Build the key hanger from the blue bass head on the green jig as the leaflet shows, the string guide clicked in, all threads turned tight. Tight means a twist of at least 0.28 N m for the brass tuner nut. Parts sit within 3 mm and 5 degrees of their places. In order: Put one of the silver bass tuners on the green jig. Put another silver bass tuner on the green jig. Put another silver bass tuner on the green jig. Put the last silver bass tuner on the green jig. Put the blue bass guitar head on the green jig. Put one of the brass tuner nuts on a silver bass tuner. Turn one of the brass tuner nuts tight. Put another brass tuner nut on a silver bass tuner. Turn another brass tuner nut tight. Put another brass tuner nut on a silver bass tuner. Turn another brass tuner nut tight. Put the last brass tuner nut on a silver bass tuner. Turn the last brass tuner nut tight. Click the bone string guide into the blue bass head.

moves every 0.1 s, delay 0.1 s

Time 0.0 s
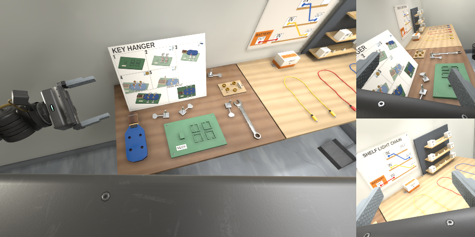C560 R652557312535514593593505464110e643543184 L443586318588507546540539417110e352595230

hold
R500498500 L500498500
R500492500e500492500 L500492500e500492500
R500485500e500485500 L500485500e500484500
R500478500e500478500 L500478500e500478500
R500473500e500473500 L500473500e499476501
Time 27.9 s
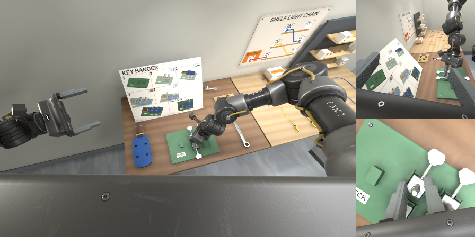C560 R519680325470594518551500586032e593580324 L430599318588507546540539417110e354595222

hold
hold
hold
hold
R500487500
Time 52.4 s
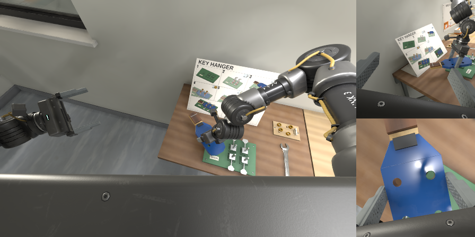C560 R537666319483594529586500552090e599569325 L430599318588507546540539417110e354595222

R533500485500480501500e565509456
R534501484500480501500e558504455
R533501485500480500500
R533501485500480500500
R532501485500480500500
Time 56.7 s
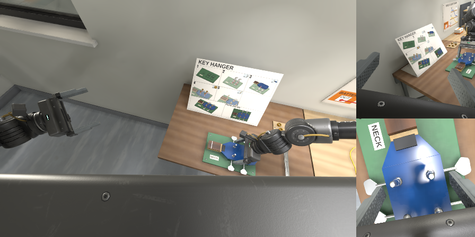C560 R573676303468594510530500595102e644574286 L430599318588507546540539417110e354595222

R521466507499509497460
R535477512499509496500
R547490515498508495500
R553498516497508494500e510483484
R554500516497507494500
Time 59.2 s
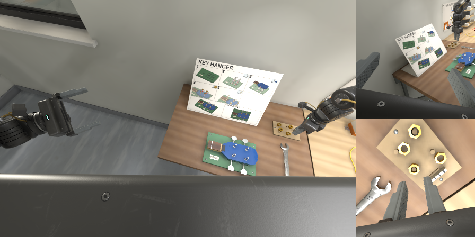C560 R655675330500600500573500569026e648562284 L430599318588507546540539417110e354595222

R496521504500499500500
R498517501
R500514500
R500508500501500500500
hold
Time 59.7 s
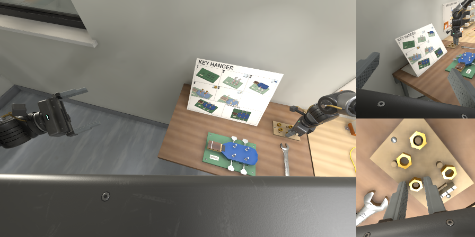C560 R654685331500600499572501569026e644570289 L430599318588507546540539417110e354595222

hold
R500499500500500500473
hold
hold
hold
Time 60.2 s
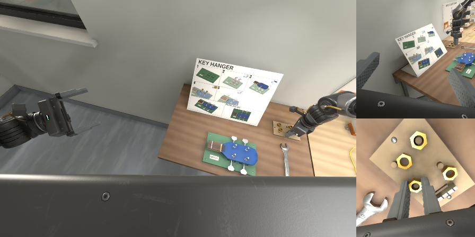C560 R654685331500600500572500569019e644570289 L430599318588507546540539417110e354595222

hold
hold
R500483500500497500500
R500466500500494500500
R497455499500491500500
R492455496500489500500
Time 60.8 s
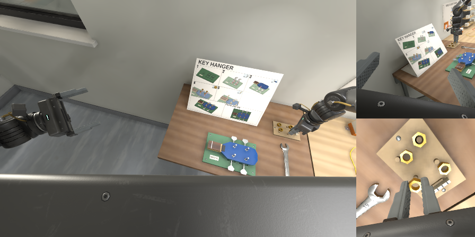C560 R653676331500600500568500573018e646565286 L430599318588507546540539417110e353595222

R479464491500485500500e513482481
R464476486499482500500e509487484
R453488483499480500500e505495491
R449496482499480500500e501498498
R447500481500479501500e499501502
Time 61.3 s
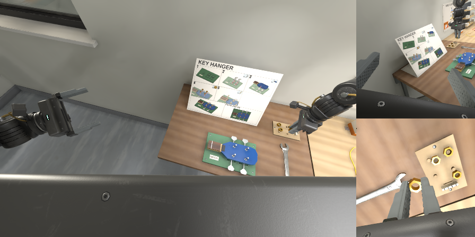C560 R638663325501600500544499590018e651556278 L430599318588507546540539417110e353595222

R447500480500479501500e497501506
R447501480500480501500e494501512
R448500480499480500500e492502517
R447500480499479500500e487505523
R447500480499479500500e485507526
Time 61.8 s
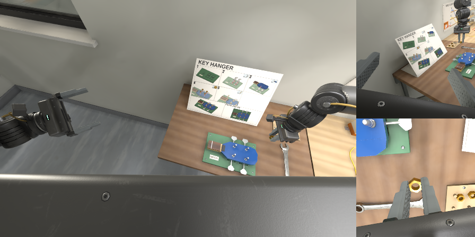C560 R611663315501600500508500600018e649556283 L430599318588507546540539417110e353595222

R447501481500480501500e480508530
R451503482500481501500
R464510486500484500500
R479517491500489500500
R492514496500494501500
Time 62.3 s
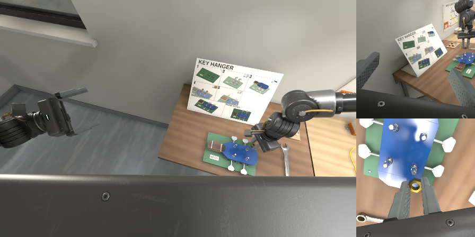C560 R588665306501600500475500597018e640561297 L430599318588507546540539417110e354595222

R498506499
hold
hold
hold
hold
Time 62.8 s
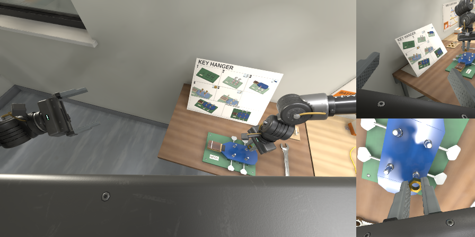C560 R587668306500600500472500596018e638564299 L430599318588507546540539417110e353595222

hold
hold
hold
R500499501
hold
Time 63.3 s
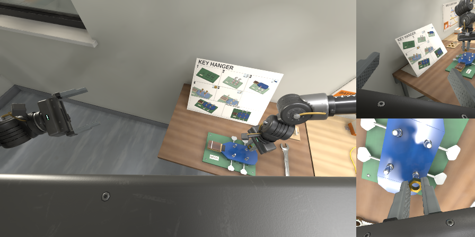C560 R587668306500600500472500596018e638564299 L430599318588507546540539417110e353595222

hold
hold
R500505499
R500510499
R500513500
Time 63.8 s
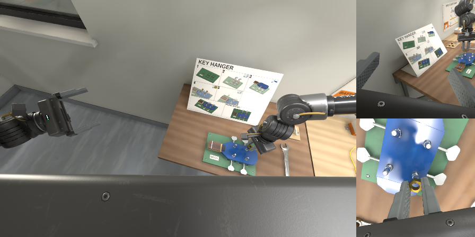C560 R586669306500600500472500596018e638564299 L430599318588507546540539417110e354595222

R500512501500500499500
R500513500
R500512500500500500500
R500508499
hold
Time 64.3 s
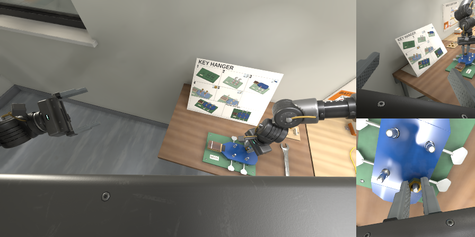C560 R587675306500600500472500596018e636569299 L430599318588507546540539417110e354595222

hold
hold
R500503500500523500500
R500503500500546500500e500503499
R500503500500558500500
R500503500500559500500
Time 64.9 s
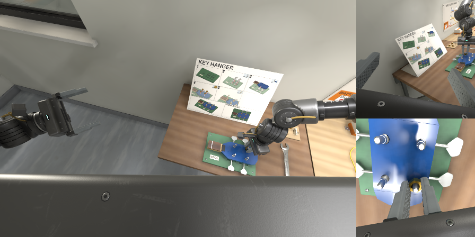C560 R587675306500600500503500600018e637569299 L430599318588507546540539417110e354595222

R500503500500560500500
R500502500500559500500e501503498
R500502500500559500500
R500502500500559500500
R500502500500559500500
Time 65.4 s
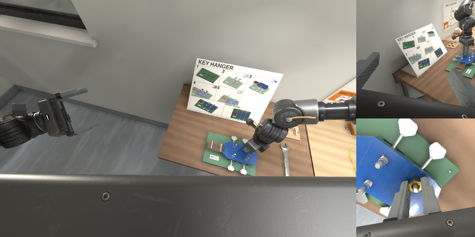C560 R587675306500600500587500548018e637571297 L430599318588507546540539417110e354595222

R500502500500560500500
R500502500500560500500e500502499
R500502500500559500500
R500502501500559500500
R500502501500559500500
